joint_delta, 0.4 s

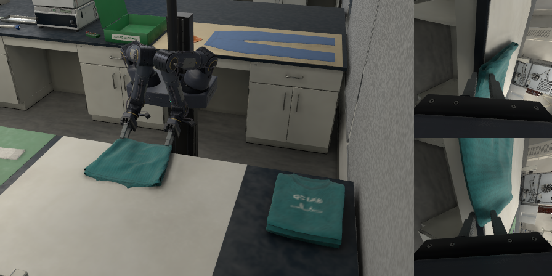R joints -39 86 -26 128 24 -74 -70, 449 -115 19, 87 0 -50, 50 0 87, 32. L joints -23 80 -16 128 18 -81 94, 450 121 18, 87 0 -50, 50 0 87, 24. Torso joints 573. Base. Camera 2052 734 1128, -82 -21 -53, -25 97 0

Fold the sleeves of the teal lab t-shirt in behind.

R498499501500491498502501 L499501499498489500499508 B500500500
